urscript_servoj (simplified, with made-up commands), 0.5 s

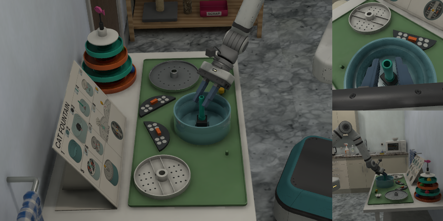R joints -46 43 113 140 30 20, 452 515 116, 25 73 -63, 95 -33 0, 28. Torso joints 545. Camera -81 1809 1241, 35 -69 -64, -91 -42 -5
servoj([-0.8094, 0.7536, 1.9690, 2.4440, 0.5244, 0.3457])
rq_move(190)
set_torso([0.545])

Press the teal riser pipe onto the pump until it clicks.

servoj([-0.8052, 0.6678, 1.9927, 2.3620, 0.4796, 0.4345])
